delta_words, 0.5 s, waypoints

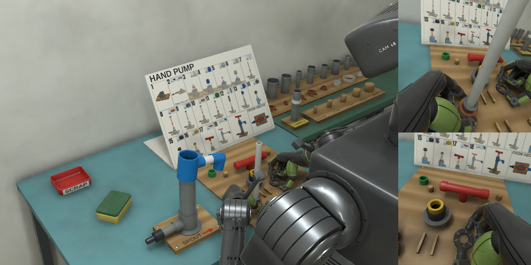R 221 898 1151, -41 89 -21, -41 3 91, 19, tips 17 23 107, 17 69 108, 6 45 63, -10 43 56, -22 42 51. L 148 883 1052, 61 65 45, 59 1 -81, 19, tips 16 -23 124, 15 -69 125, 7 -44 65, -10 -42 58, -22 -41 52. Base. Camera 902, 0 53 85, 100 0 0

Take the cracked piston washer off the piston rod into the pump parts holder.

R right 1 tipaway 0 open 11t498490502i499510500m500499503r500499502l501500500 L down 1 tipaway 0 close 15t500493499i501506498m500500500r500500500l501501500 B500500500
